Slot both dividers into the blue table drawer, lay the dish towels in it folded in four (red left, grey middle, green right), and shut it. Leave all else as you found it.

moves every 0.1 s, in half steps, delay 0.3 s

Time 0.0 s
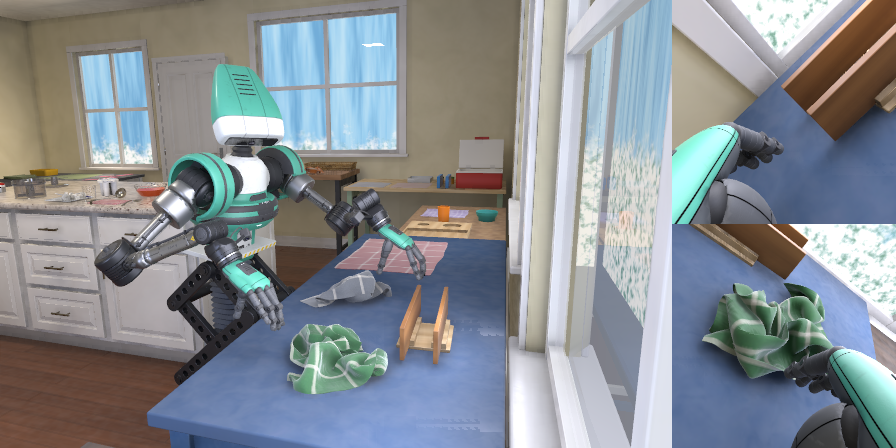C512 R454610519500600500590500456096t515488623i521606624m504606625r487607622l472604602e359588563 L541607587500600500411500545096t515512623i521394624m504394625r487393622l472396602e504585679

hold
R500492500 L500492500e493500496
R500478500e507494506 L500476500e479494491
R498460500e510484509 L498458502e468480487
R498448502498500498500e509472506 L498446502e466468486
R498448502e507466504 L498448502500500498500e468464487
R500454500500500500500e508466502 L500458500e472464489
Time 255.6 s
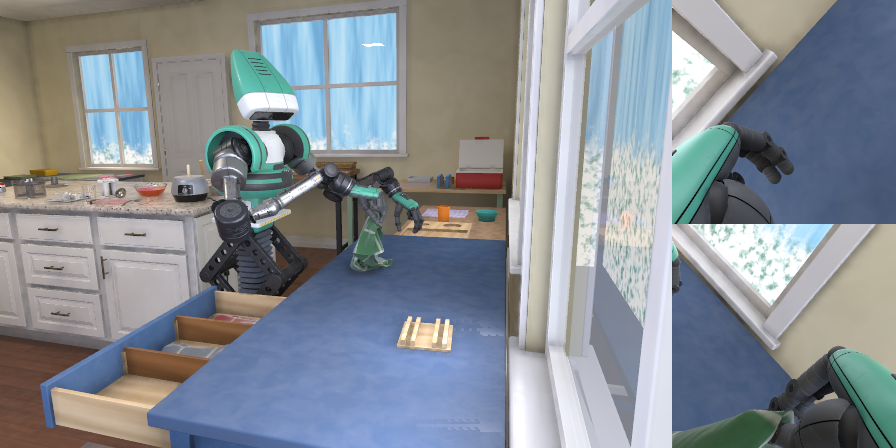C512 R532580643530595504595470508000t515540626i525550626m507552627r490543556l478542551e427569595 L563602706501600500416501554049t515485625i523421625m506421625r490459566l478461560e497574791

R497512487 L499500487
hold
hold
hold
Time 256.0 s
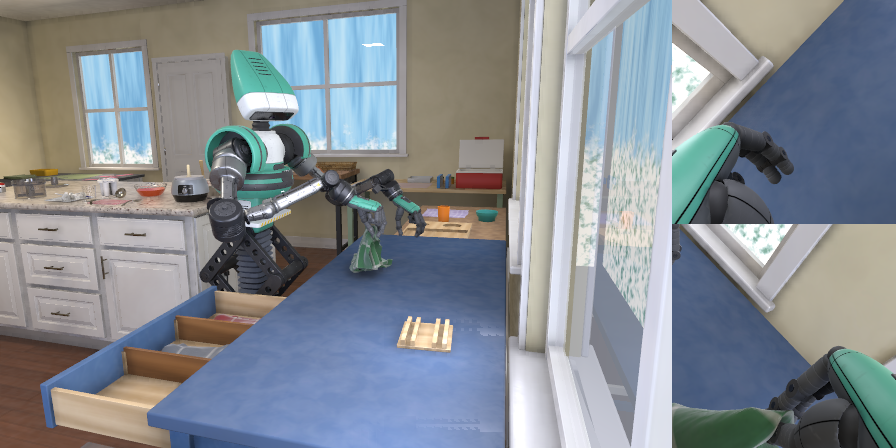C512 R529588634521598500598479500000t515540626i525550626m507552627r490543556l478542551e423568593 L563603697502600499414502550049t515485625i523421625m506421625r490459566l478461560e500577781

L500500500
hold
hold
hold
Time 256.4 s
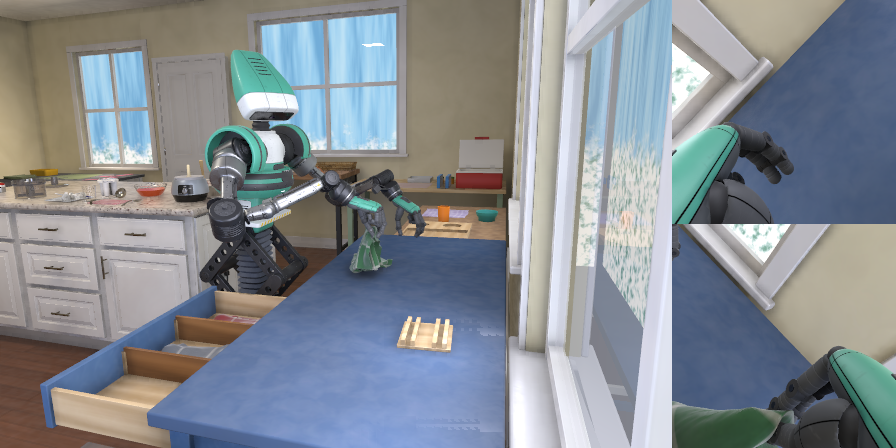C512 R529588634521598500598479500000t515540626i525550626m507552627r490543556l478542551e423568593 L563603697502600499414502550049t515485625i523421625m506421625r490459566l478461560e500577782

hold
hold
R496504481500504502500 L492498498500502500500
R493508459500508502500 L484494498500506500500
R487512440500510502500e469472483 L476492497502508500500
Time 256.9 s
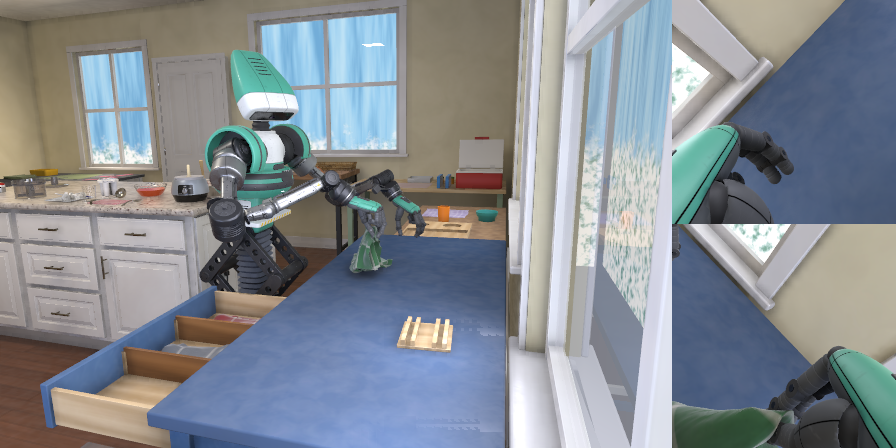C512 R529588634521598500598479500000t515540626i525550626m507552627r490543556l478542551e423568593 L563603697502600499414502550049t515485625i523421625m506421625r490459566l478461560e500577781

R486514427499512504500e464466479 L472488496500510500500
R485514421497514503500e465466482 L470490495500512500500
R485518421497514503500 L470490495500512502500
R487518421497514503500 L469492493500510502500
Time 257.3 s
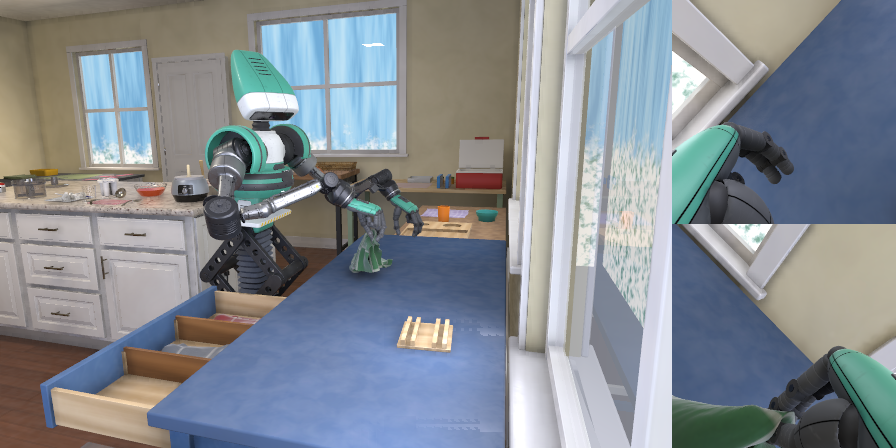C512 R528590627520598499598480495000t515540626i525550626m507552627r490543556l478542551e419565591 L560602697502600500415502553049t515485625i523421625m506421625r490459566l478461560e499577782

R488518419499514504500 L471492491500510500500
R485518421500512502500 L470494489500510500500
R485520421502510502500 L468496487500508500500
R487520421502510502500 L469498485500506500500
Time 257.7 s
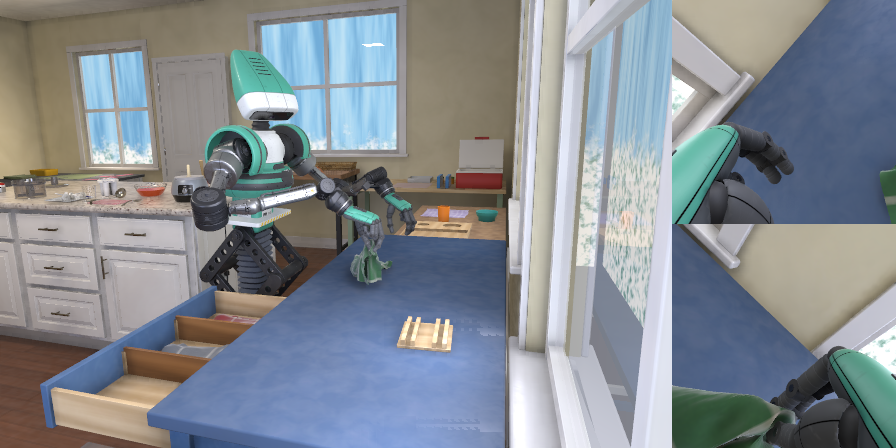C512 R525594609517598495597482485000t515540626i525550626m507552627r490543556l478542551e412558588 L554600695501600499420502560049t515485625i523421625m506421625r490459566l478461560e499576784

R487522421502512502500 L469498483500506500500
R487522423502512502500 L471498483500506502500
R488520426502510502500 L473500486500506502500
R491516441502508500500 L476500488500506500500
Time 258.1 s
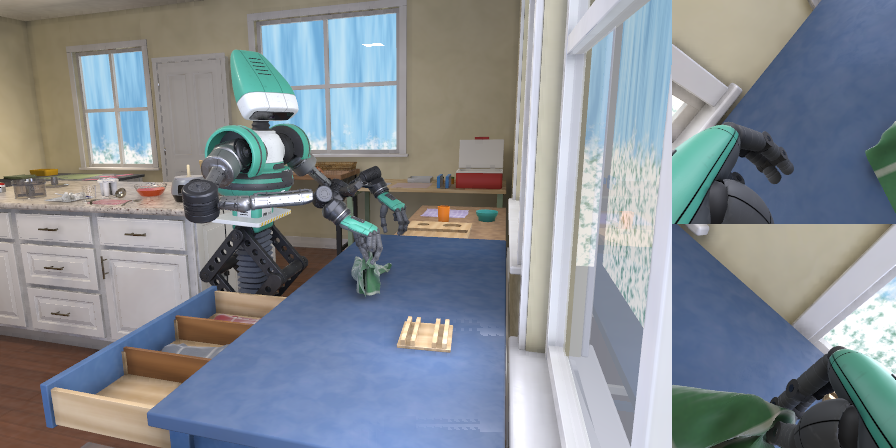C512 R522598592515599495596485477000t515540626i525550626m507552627r490543556l478542551e407552586 L547600692502600499424502565049t515485625i523421625m506421625r490459566l478461560e498577784

R493512459 L484500490
R496506481500502500500
R499500494
R500498500
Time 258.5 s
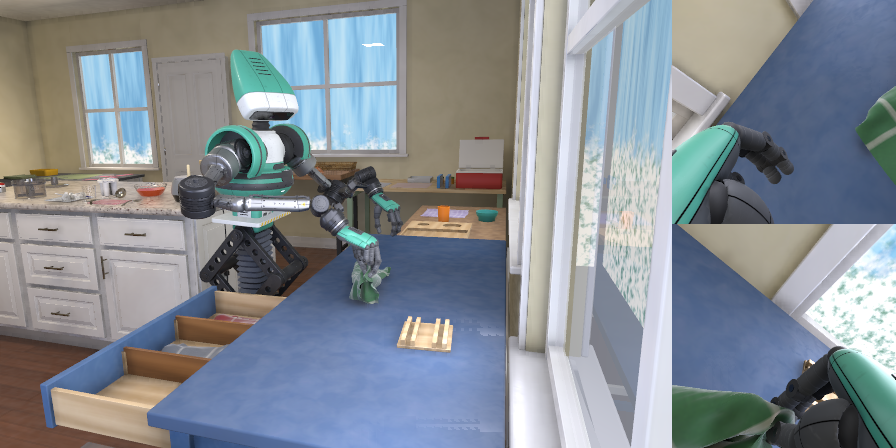C512 R520602577513599496594486470000t515540626i525550626m507552627r490543556l478542551e406549585 L541599689501600499427502568049t515485625i523421625m506421625r490459566l478461560e497578783

hold
R499496504
R505482515498498500500 L497498503500502500500
R510466529498494498500 L495498505498504498500
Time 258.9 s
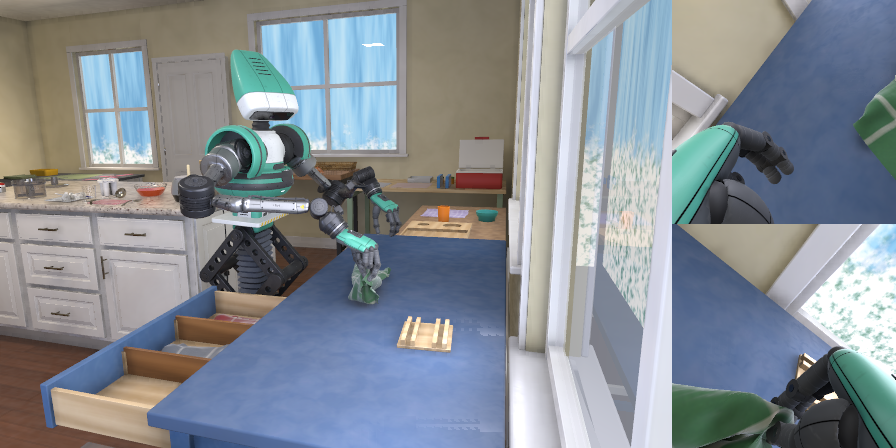C512 R519603574513599496594486469000t515540626i525550626m507552627r490543556l478542551e405549585 L541599689501600499427502569049t515485625i523421625m506421625r490459566l478461560e497578783

R515444544497490495500 L494498509495506495500
R520430558495488495500 L493496511493508494500
R520422564495488495500 L495496513495510495500
R522420566497486495500 L493496513495510495500
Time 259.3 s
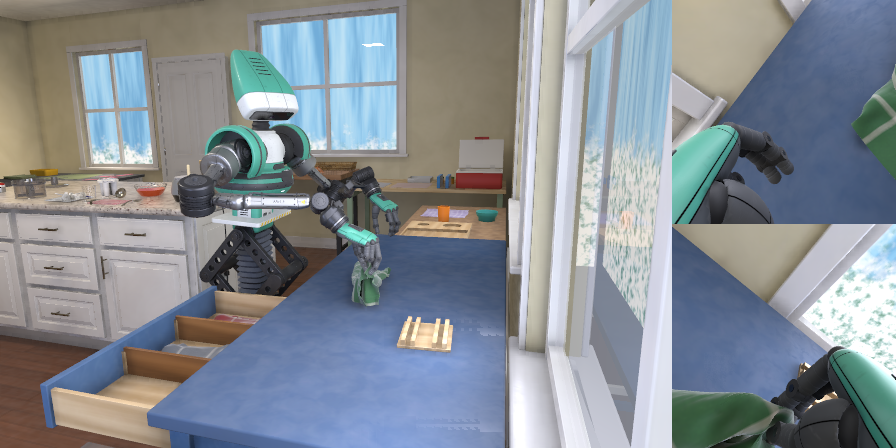C512 R521598578514599495595485472000t515540626i525550626m507552627r490543556l478542551e406549585 L540599689502600498429503570049t515485625i523421625m506421625r490459566l478461560e497578784

R522420566497486495500 L493496513493510494500
R520420566495486495500 L493496511493510494500
R518420566494484492500 L493496511493510496500
R514420565492480492500 L491496512493510496500
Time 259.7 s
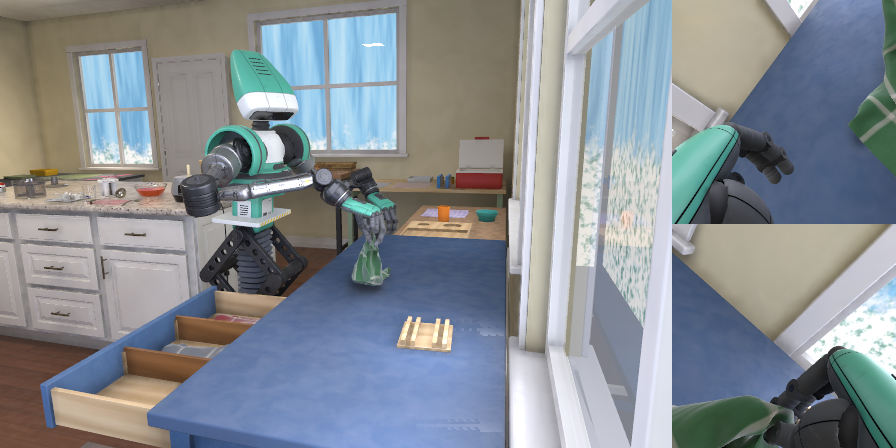C512 R525581592519598493596480482000t515540626i525550626m507552627r490543556l478542551e408548584 L539598691506600493434509575049t515485625i523421625m506421625r490459566l478461560e494577789

R508420563488476489500 L493496513493508494500
R504420562485472486500 L491496510493508494500
R502422562483470486500 L491496510493510494500
R502422562483470486500 L491494510491510494500
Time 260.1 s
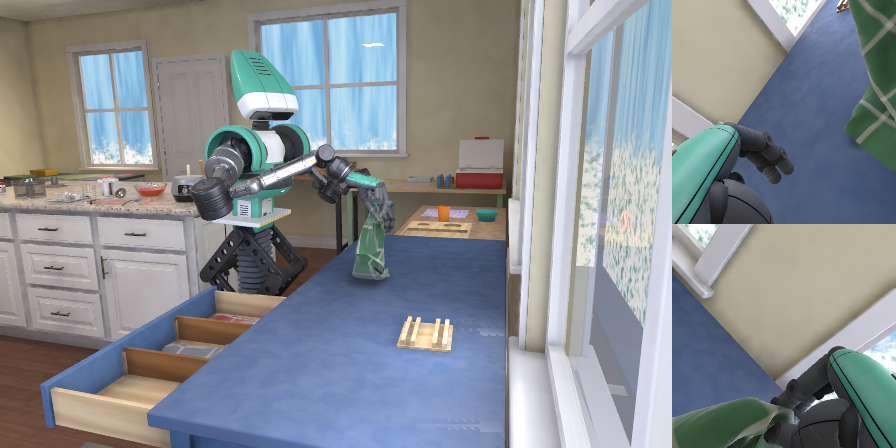C512 R529564606525596490596474496000t515540626i525550626m507552627r490543556l478542551e416551585 L537598694509599488440516578049t515485625i523421625m506421625r490459566l478461560e491576796

R502420562483470486500 L491494510491510496500
R502420562483470486500 L490496510493510496500
R499420559482470488500 L491494510493510496500
R498422555480470487500 L491494510491510494500
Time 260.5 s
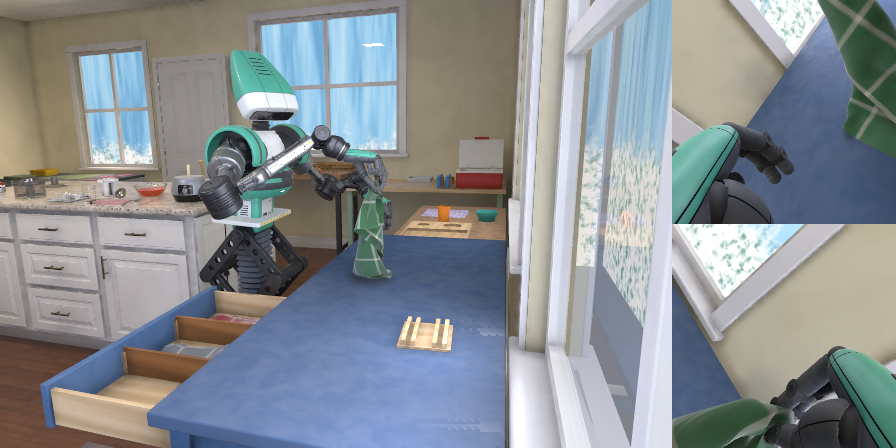C512 R530547619538591485592465520000t515540626i525550626m507552627r490543556l478542551e422550585 L536597696513597481446523581049t515485625i523421625m506421625r490459566l478461560e488573802

R496432546478472487500 L492496508491510494500
R494442537476474486500 L490498508493510496500
R491446533476474488500 L492498506492510498500
R489448530476474488500 L492496506492510498500
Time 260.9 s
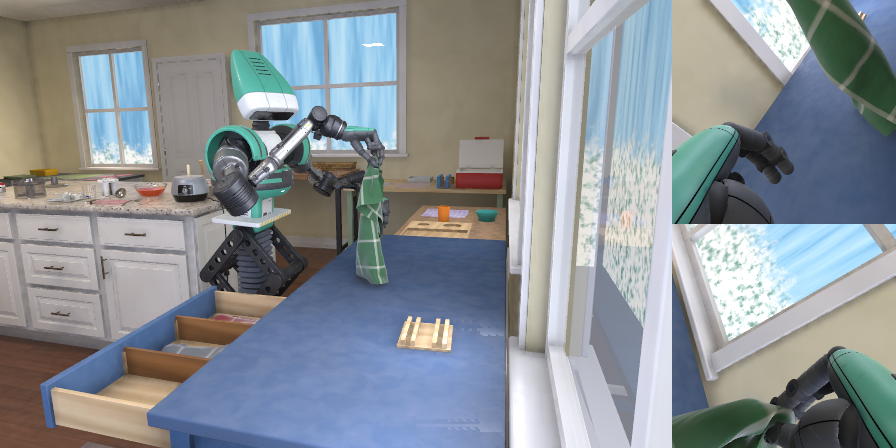C512 R530530631550584482581461545000t515540626i525550626m507552627r490543556l478542551e432548586 L534596698515596474453530583049t515485625i523421625m506421625r490459566l478461560e486570808

R489448528474474488500t505540480 L492496508493510496500
R489448528474476488500 L492498508493510496500
R490452526477478491500 L492498506493508496500
R491462521483482492500 L495496505493506496500
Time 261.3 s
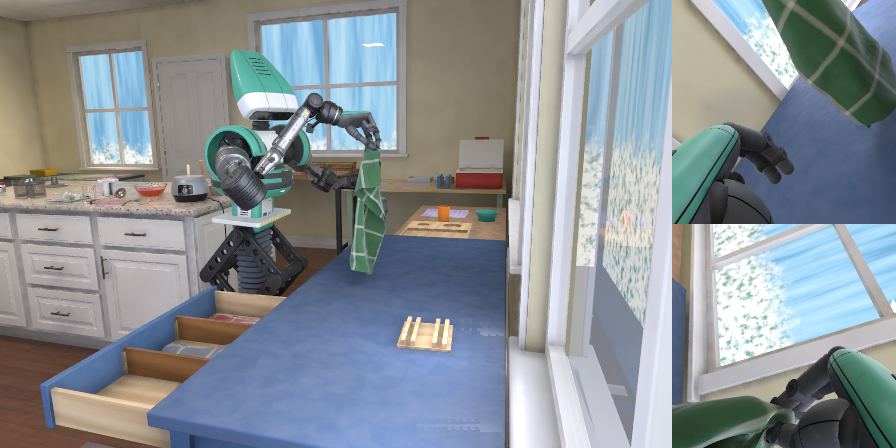C512 R528518638562575477567465566000t515540626i525550626m507552627r490543556l478542551e438544586 L532595699515594468460535585049t515485625i523421625m506421625r490459566l478461560e484566812

R495478511491490496500 L497498503496504499500
hold
hold
hold
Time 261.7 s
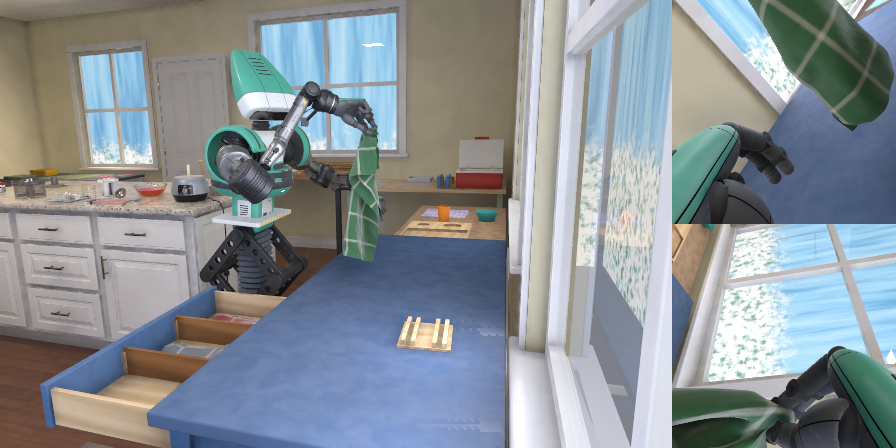C512 R526509643570567476554472580000t515540626i525550626m507552627r490543556l478542551e443540587 L531594700515591462466541585049t515485625i523421625m506421625r490459566l478461560e482561816

hold
hold
hold
hold
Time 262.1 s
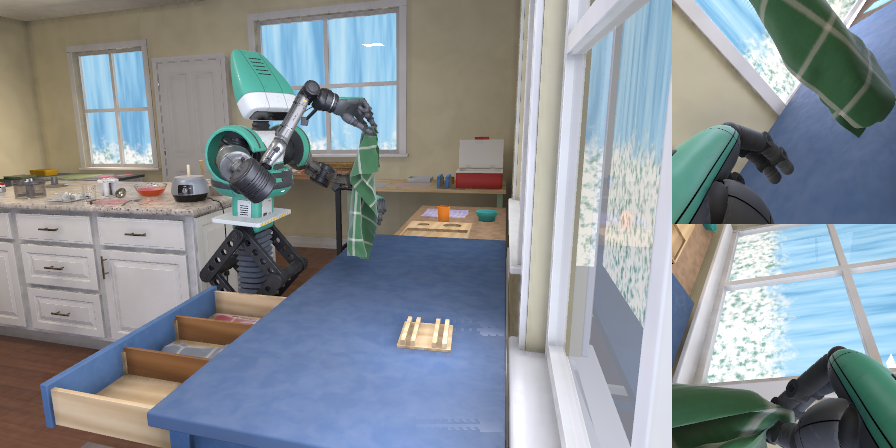C512 R526509643570567476554473580000t515540626i525550626m507552627r490543556l478542551e443540587 L531594700515591462466540585049t515485625i523421625m506421625r490459566l478461560e482561816

hold
hold
hold
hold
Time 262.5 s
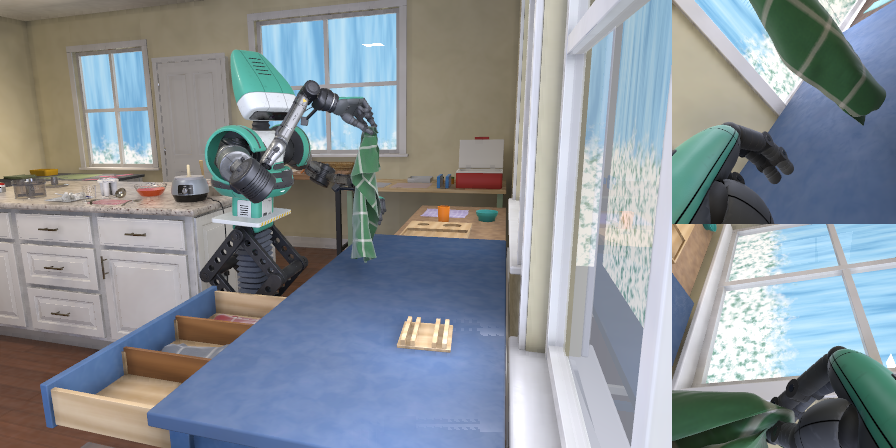C512 R526509643570567476554472580000t515540626i525550626m507552627r490543556l478542551e443540587 L531594700515591462466540585049t515485625i523421625m506421625r490459566l478461560e482561816

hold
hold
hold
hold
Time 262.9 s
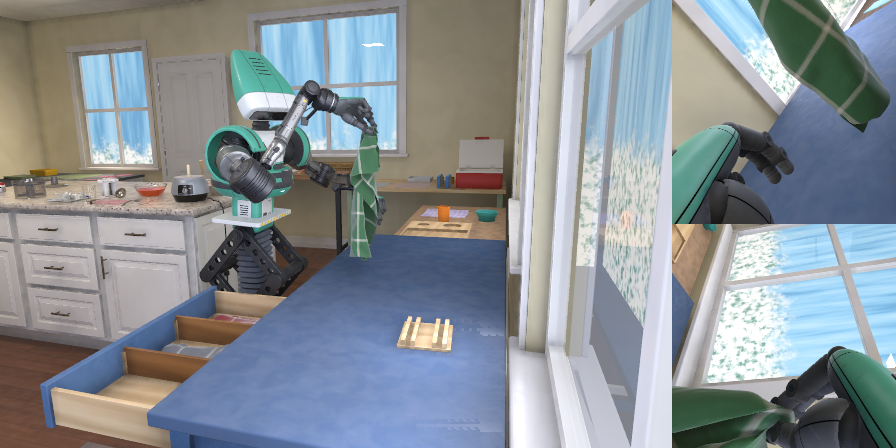C512 R526509643570567476554472580000t515540626i525550626m507552627r490543556l478542551e443540587 L531594700515591462466540585049t515485625i523421625m506421625r490459566l478461560e482561816

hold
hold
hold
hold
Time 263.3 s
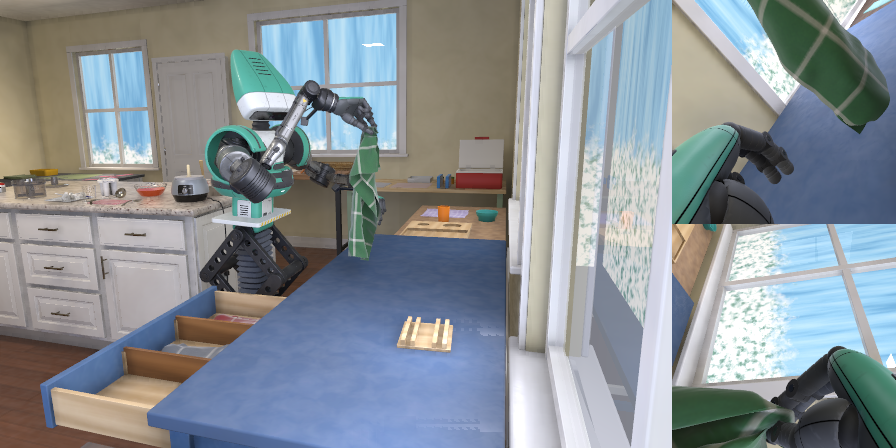C512 R526509643570567476554472580000t515540626i525550626m507552627r490543556l478542551e443540587 L531594700515591462466540585049t515485625i523421625m506421625r490459566l478461560e482561816

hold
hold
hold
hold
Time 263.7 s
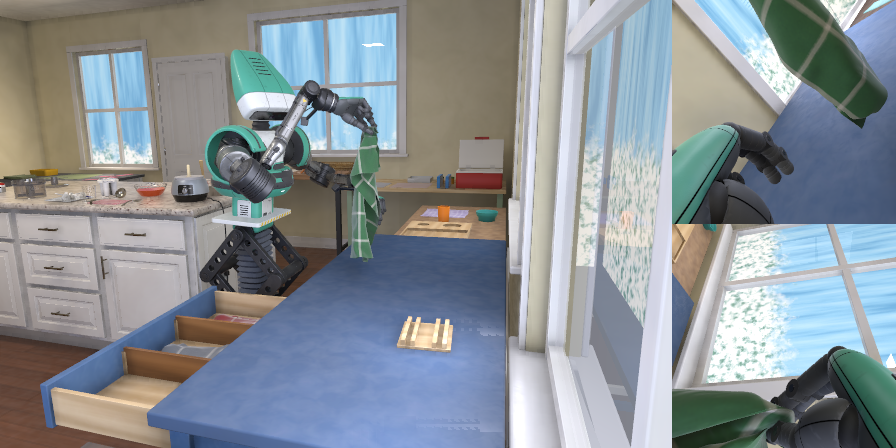C512 R526509643570567476554472580000t515540626i525550626m507552627r490543556l478542551e443540587 L531594700515591462466540585049t515485625i523421625m506421625r490459566l478461560e482561816

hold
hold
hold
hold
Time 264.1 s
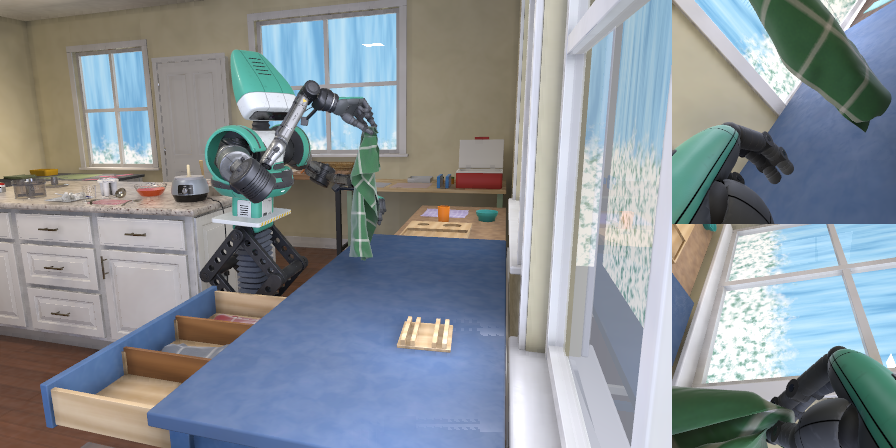C512 R526509643570567476554472580000t515540626i525550626m507552627r490543556l478542551e443540587 L531594700515591462466540585049t515485625i523421625m506421625r490459566l478461560e482561816

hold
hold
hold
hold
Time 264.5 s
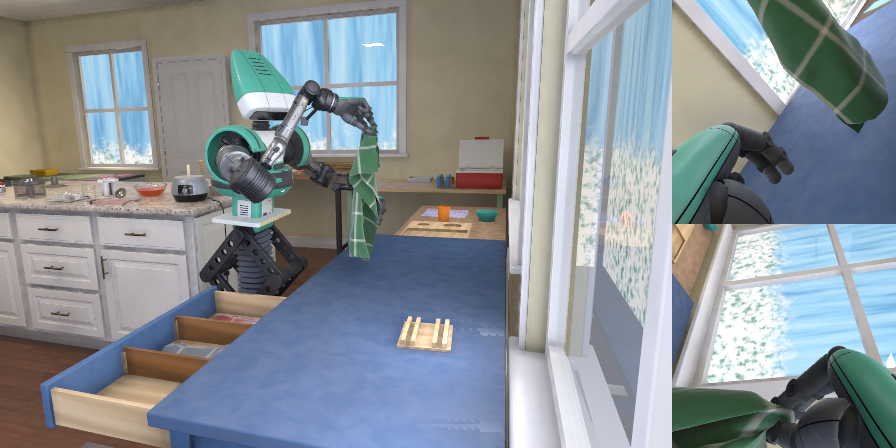C512 R526509643570567476554472580000t515540626i525550626m507552627r490543556l478542551e443540587 L531594700515591462466540585049t515485625i523421625m506421625r490459566l478461560e482561816

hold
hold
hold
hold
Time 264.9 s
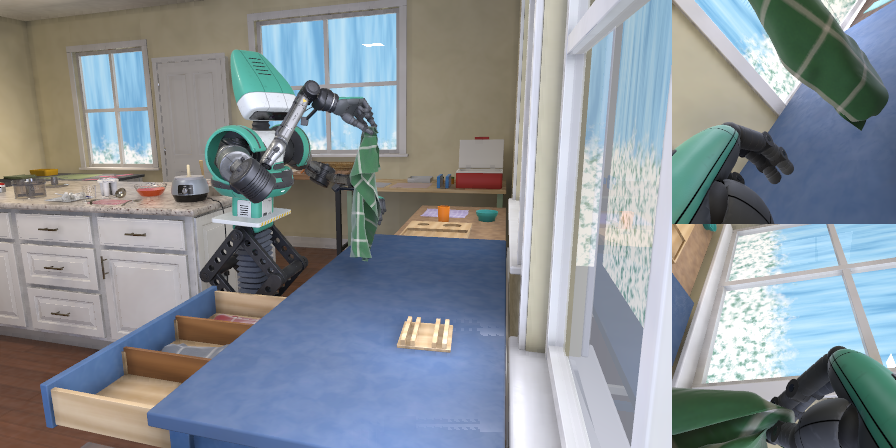C512 R526509643570567476554472580000t515540626i525550626m507552627r490543556l478542551e443540587 L531594700515591462466540585049t515485625i523421625m506421625r490459566l478461560e482561816

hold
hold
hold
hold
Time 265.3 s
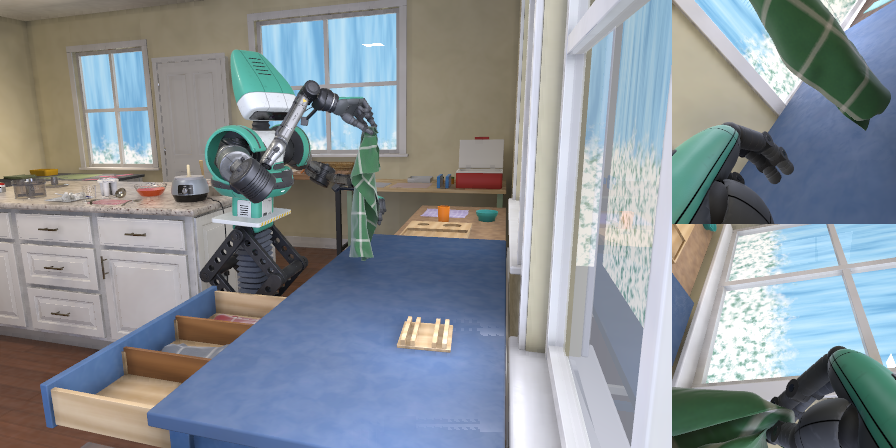C512 R526509643570567476554472580000t515540626i525550626m507552627r490543556l478542551e443540587 L531594700515591462466540585049t515485625i523421625m506421625r490459566l478461560e482561816

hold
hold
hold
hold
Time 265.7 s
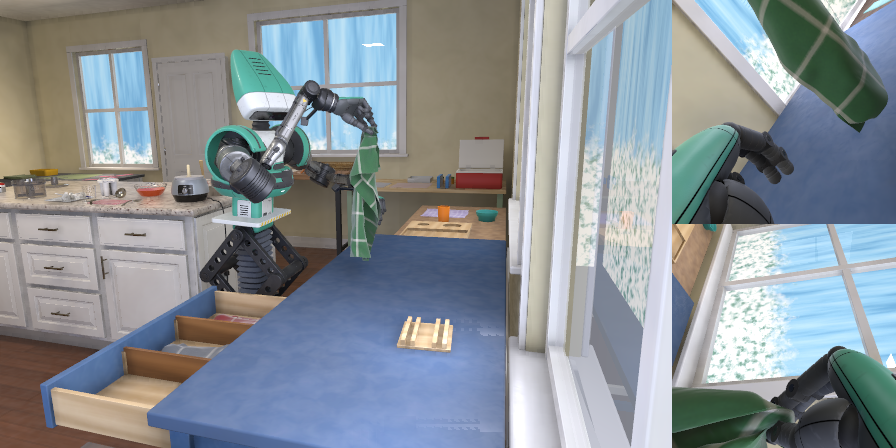C512 R526509643570567476554472580000t515540626i525550626m507552627r490543556l478542551e443540587 L531594700515591462466540585049t515485625i523421625m506421625r490459566l478461560e482561816

R508500510513508499500 L508498508502498500500
R516500518525516498500 L519498517505494503500
R519502523531520499500 L524498522507492504500
R521502525531522499500 L526498522507492504500
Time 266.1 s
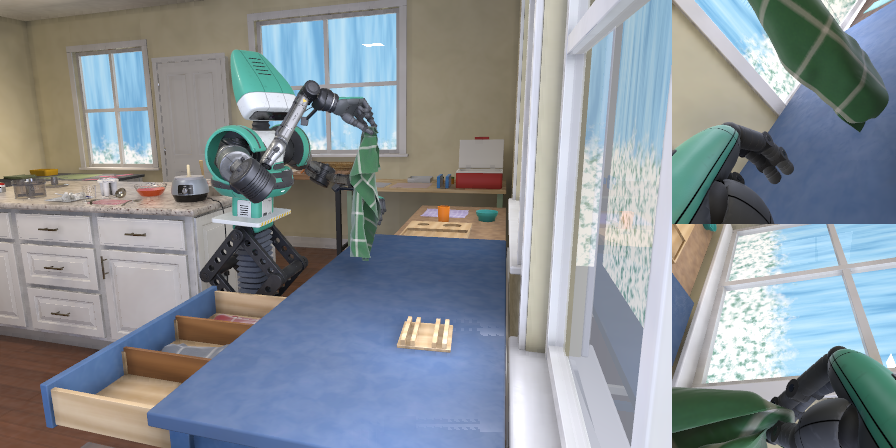C512 R527509643570567476554472579000t515540626i525550626m507552627r490543556l478542551e443540587 L531594700515592463466540585049t515485625i523421625m506421625r490459566l478461560e482561816

R519502525531522499500 L524496522507492504500
R519502523531522499500 L524496522507490504500
R519504523531522499500 L524496522508490502500
R519502523531522497500 L524496522506492501500
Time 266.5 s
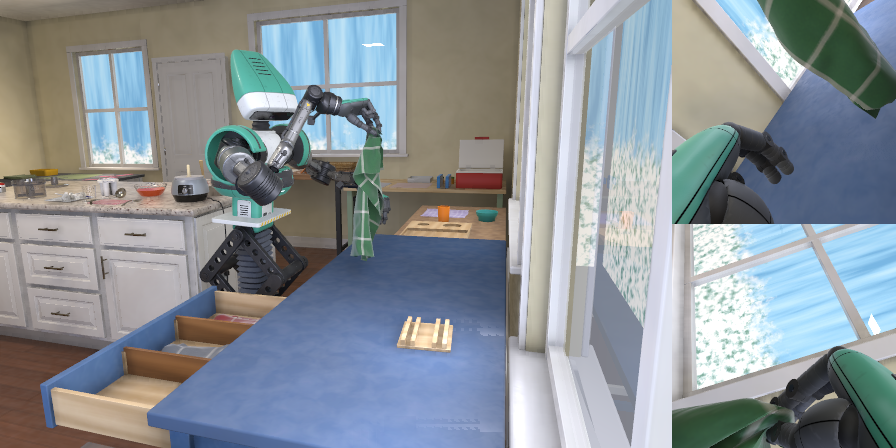C512 R531509649567572482565455562000t515540626i525550626m507552627r490543556l478542551e448542590 L536594705514594468460535585049t515485625i523421625m506421625r490459566l478461560e483559817

R517502522531522497500 L524496522505492503500
R518502520531522499500 L524498522507492504500
R520504521531522501500 L524498520507492504500
R522502521530524503500 L523498517505492503500
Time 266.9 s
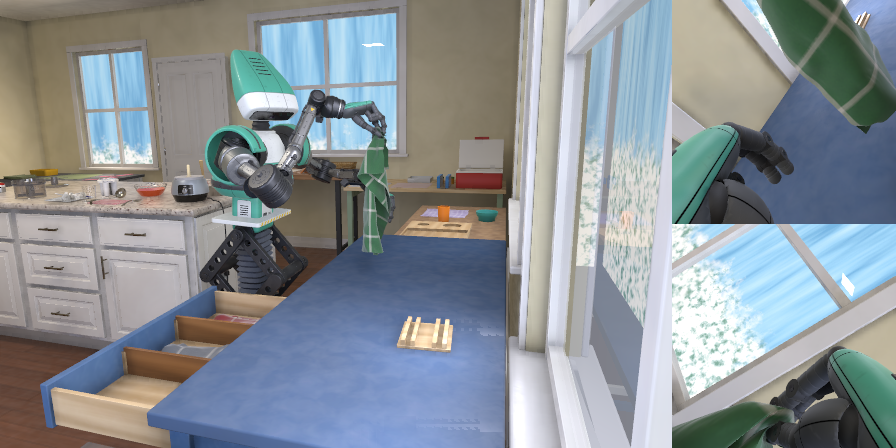C512 R535510654566575488572442538000t515540626i525550626m507552627r490543556l478542551e454545594 L541593710514595474454530584049t515485625i523421625m506421625r490459566l478461560e484557817

R521502523530524505500 L521498517505492503500
R521504523529524507500 L521498517503492503500
R521504523529522507500 L521498517503492503500
R522502521529522507500 L519498515503492503500
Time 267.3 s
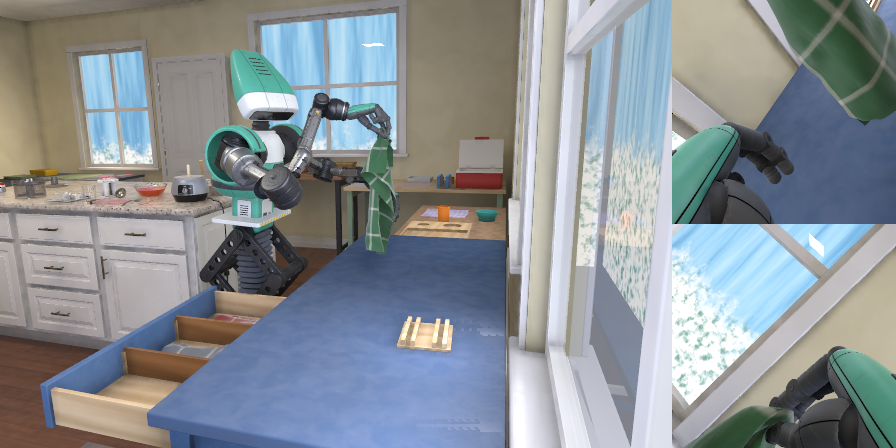C512 R539511659563577495577438512000t515540626i525550626m507552627r490543556l478542551e461547600 L546593714513597479448525582049t515485625i523421625m506421625r490459566l478461560e485556817

R522504521529524507500 L520498513506494501500
R522504521529524507500 L521498515506494501500
R522504521529524509500 L521500515503492503500
R522504521529524509500 L519500515503492503500
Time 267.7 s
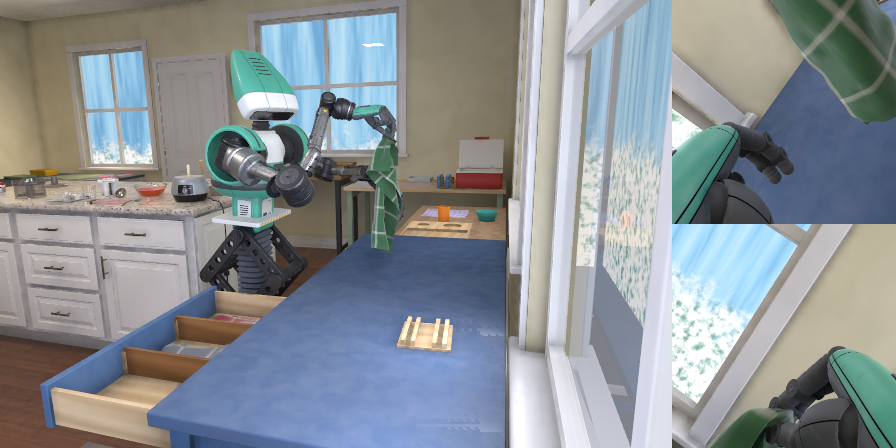C512 R544512664559581502580442485000t515540626i525550626m507552627r490543556l478542551e470547608 L550593718512598482443521579049t515485625i523421625m506421625r490459566l478461560e486555817

R522504521529522507500 L519498515503492503500
R522504521529522507500e523492534 L519498515503492503500
R520504521527522508500e520482527 L519498515505494503500
R518504519525522508500e516478520 L519500515505494503500
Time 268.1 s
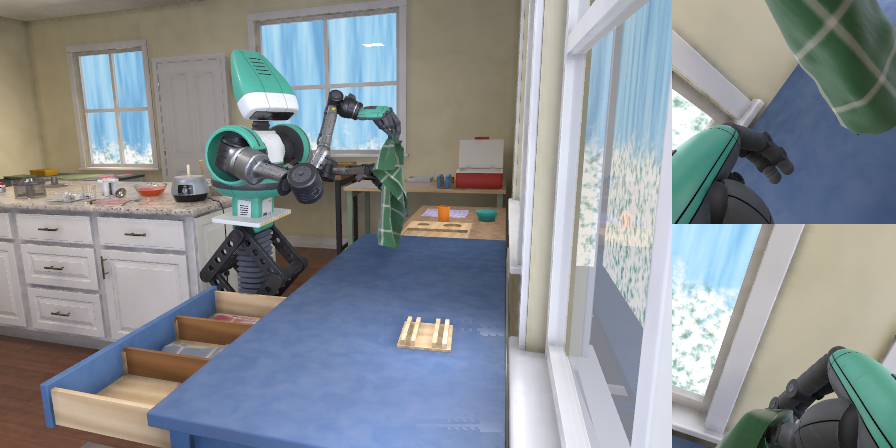C512 R548513669555583510579453459000t515540626i525550626m507552627r490543556l478542551e477546617 L555593721511598486439518577049t515485625i523421625m506421625r490459566l478461560e487556816

R510502510516514504500e508484510 L512500509
R503500505 L503500503
hold
hold
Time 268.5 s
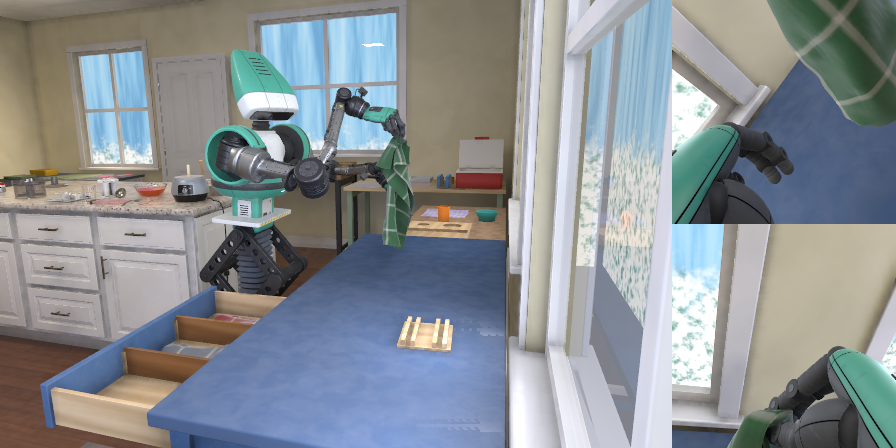C512 R552514674553583518573467440000t515540626i525550626m507552627r490543556l478542551e481543624 L559593724509599490435514574049t515485625i523421625m506421625r490459566l478461560e488556815

hold
hold
hold
R498500500502500500500
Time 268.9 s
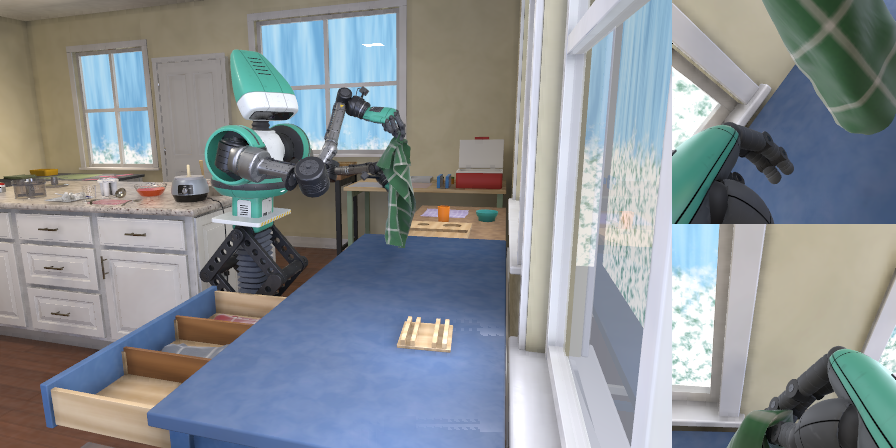C512 R552514674553583518572467439000t515540626i525550626m507552627r490543556l478542551e481542624 L559593724509599490435514574049t515485625i523421625m506421625r490459566l478461560e488556815

hold
hold
hold
hold
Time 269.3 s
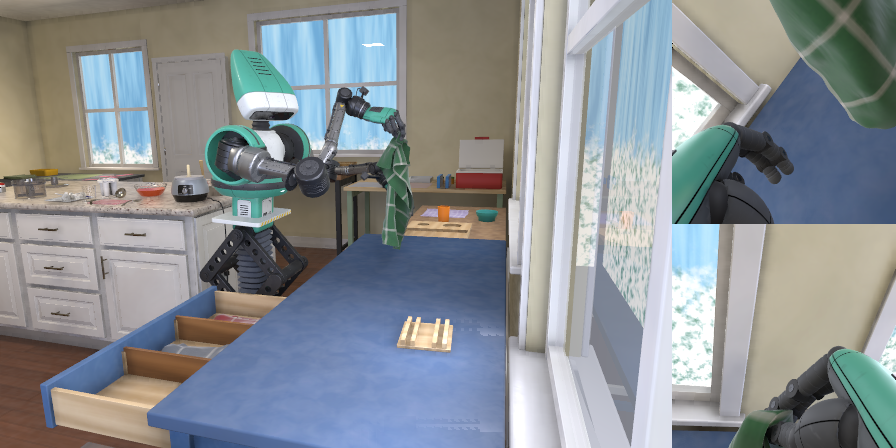C512 R552514674553583519572468439000t515540626i525550626m507552627r490543556l478542551e481542624 L559593724509599490435514574049t515485625i523421625m506421625r490459566l478461560e488556815

hold
hold
hold
hold
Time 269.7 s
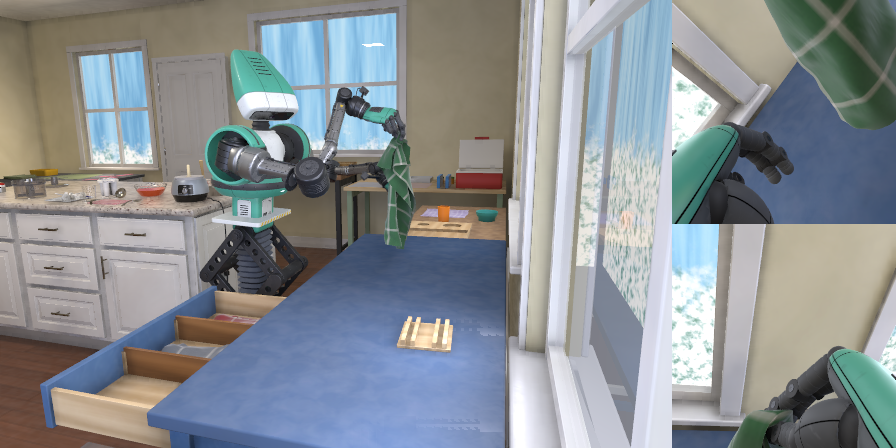C512 R552514674553583519572468439000t515540626i525550626m507552627r490543556l478542551e481542624 L559593724509599490435514574049t515485625i523421625m506421625r490459566l478461560e488556815

hold
hold
hold
hold
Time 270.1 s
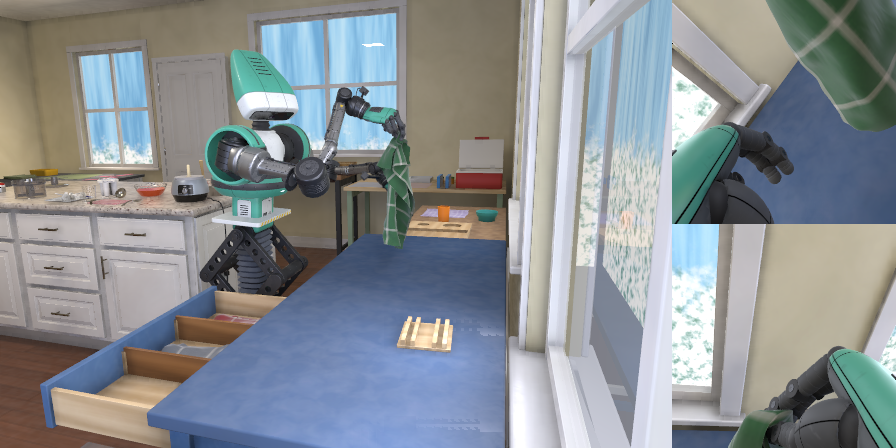C512 R552514674553583519572468439000t515540626i525550626m507552627r490543556l478542551e481542624 L559593724509599490435514574049t515485625i523421625m506421625r490459566l478461560e488556815

hold
hold
hold
hold
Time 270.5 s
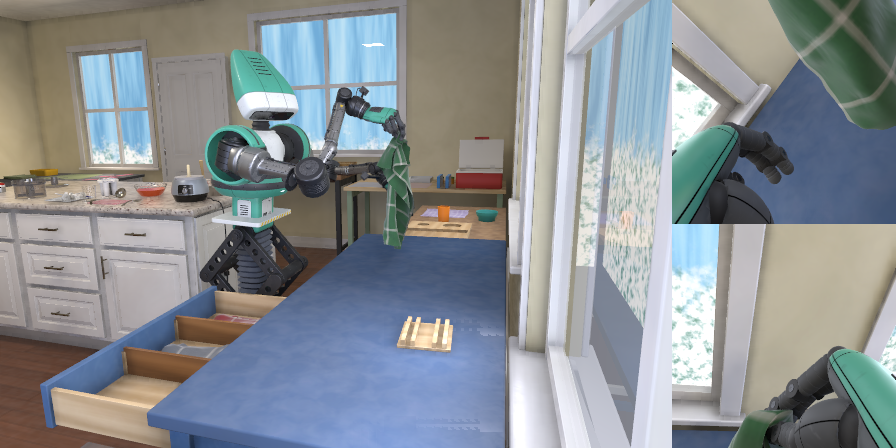C512 R552514674553583519572468439000t515540626i525550626m507552627r490543556l478542551e481542624 L559593724509599490435514574049t515485625i523421625m506421625r490459566l478461560e488556815

hold
hold
R481508510498496498500e493498484 L498500502
R460518522495492495500e486500470 L497500505
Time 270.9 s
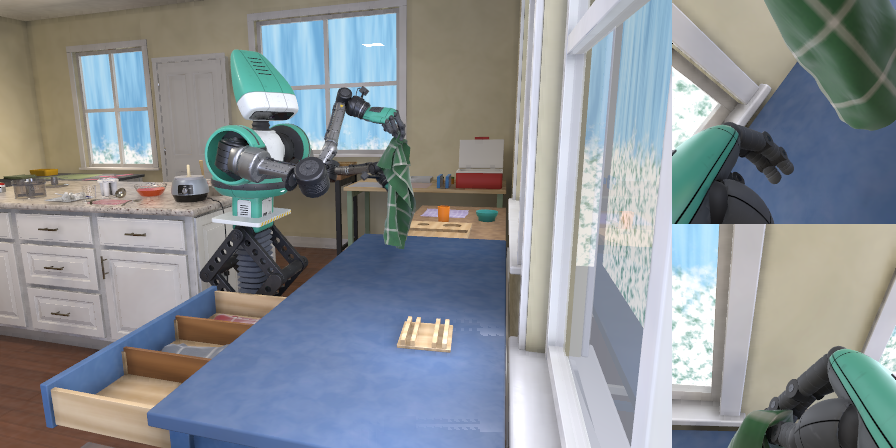C512 R552514674553583519572468439000t515540626i525550626m507552627r490543556l478542551e481542624 L559593724509599490435514574049t515485625i523421625m506421625r490459566l478461560e488556815

R439526533494488492500e483512474 L496498509
R427534541492486490500e483526484 L495498511
R427546541490484490500e479534483 L493498513500498498500
R441556532487484493500 L493500511
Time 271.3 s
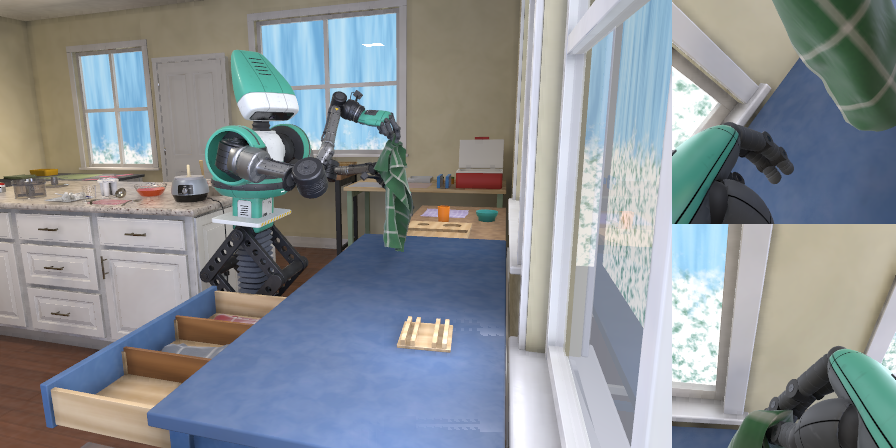C512 R545518678555581519574463444000t515540626i525550626m507552627r490543556l478542551e479543620 L558593725509599490435514574049t515485625i523421625m506421625r490459566l478461560e488555816

R480562514485488505500 L494500509500498500500
R520562494482494514500 L495500503498496500500
R543560481481496518500 L498500502500496500500
R551556475482496516500 L496500501500496500500
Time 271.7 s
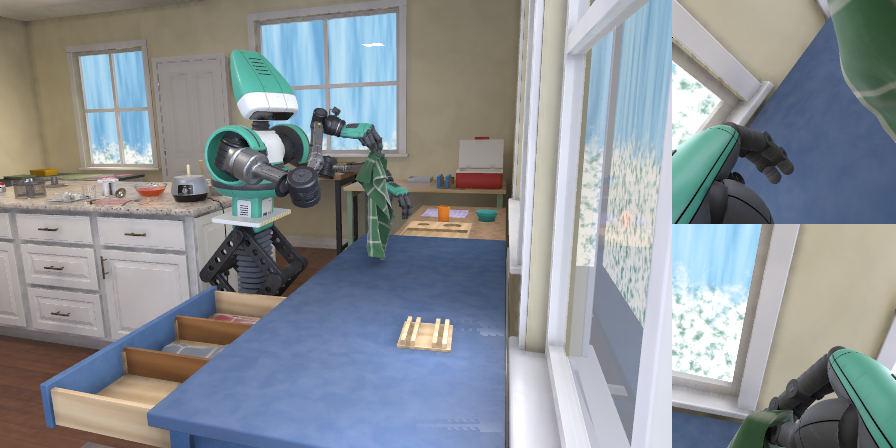C512 R534528684557580519577455454000t515540626i525550626m507552627r490543556l478542551e476549617 L557593728510599490434514574049t515485625i523421625m506421625r490459566l478461560e486553818

R554556471484494515500 L492500498500494502500
R555556465487492513500e484504480 L488500497502492500500
R558560460489488512500e480514481 L485502493502492500500
R559560456491486512500e481518485 L485502493502492502500
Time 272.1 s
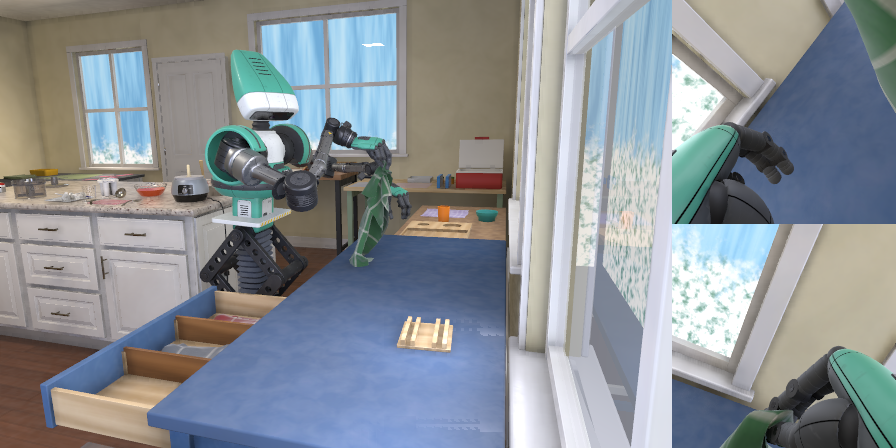C512 R543541680547588509583460463000t515540626i525550626m507552627r490543556l478542551e473551615 L556593728510599490432514572049t515485625i523421625m506421625r490459566l478461560e485552819

R562560455491486512500 L485502493502492502500
R562560455491486512500 L485502493502490502500
R558560454491486512500 L486504491502490502500
R555558449491486510500 L486502489502490502500
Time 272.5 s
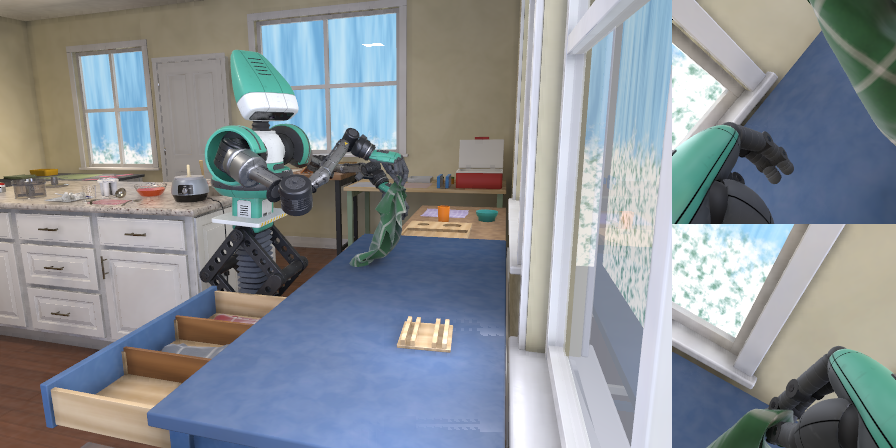C512 R555554671537593505590466473000t515540626i525550626m507552627r490543556l478542551e470554612 L553594727509599491427513567049t515485625i523421625m506421625r490459566l478461560e485553819

R548556441492484508500 L483502484502488500500
R542554434492482508500 L480504481502486500500
R533552426492482506500 L479504477502484502500
R526548420493482505500 L480504473502484502500
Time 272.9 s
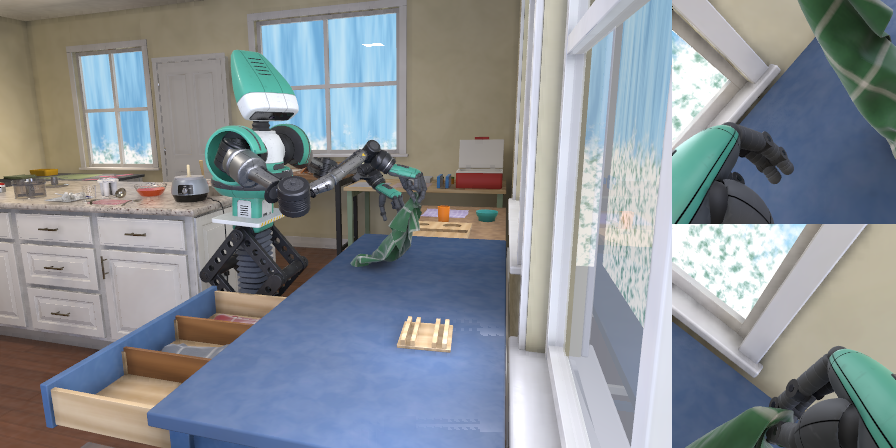C512 R567567661528596501595473485000t515540626i525550626m507552627r490543556l478542551e468555610 L550594725508599493422511562049t515485625i523421625m506421625r490459566l478461560e486555817

R523546419493482505500e484492480 L478504472502484502500
R523546419492482506500 L480506473502484502500
R523546419492484506500 L480506473502484502500
R521548419492484506500 L482506471502484500500
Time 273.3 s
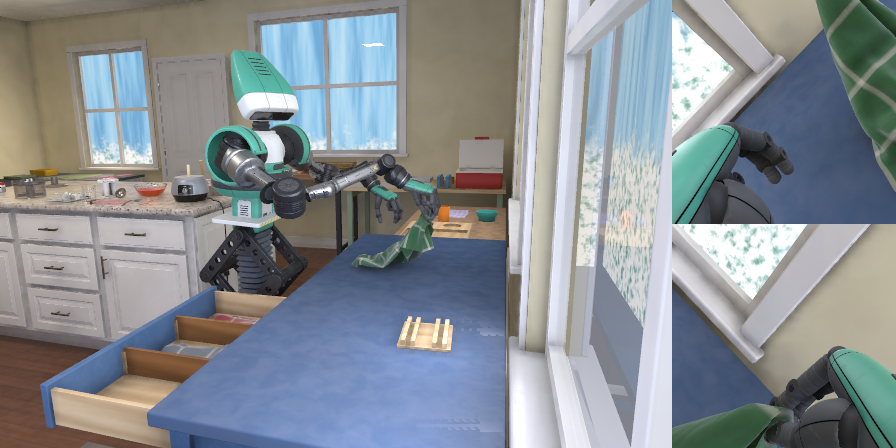C512 R574578645522598499598478500000t515540626i525550626m507552627r490543556l478542551e465555607 L546595719508600495415509552049t515485625i523421625m506421625r490459566l478461560e487561813

R511542416495486505500 L480506471502484500500
R501538414495490503500 L479506466502484502500
R489534411 L477508464502482502500
R479530411500502500500 L478508462500482502500
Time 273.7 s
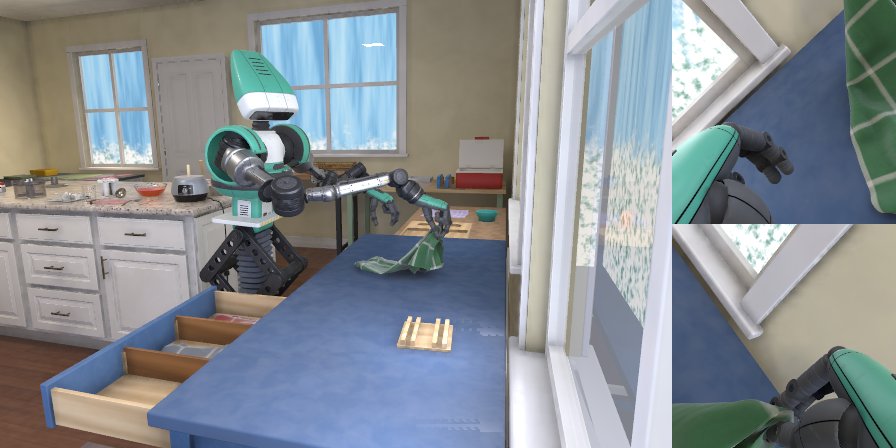C512 R579588627517598496598484513000t515540626i525550626m507552627r490543556l478542551e464553605 L542597713507600497410508542049t515485625i523421625m506421625r490459566l478461560e489569806

R473528410 L480508463500482502500
R473526412500504498500 L480508463502482502500
R472526414500504500500 L482508463502482502500
R473524418500504500500 L483508465502484502500
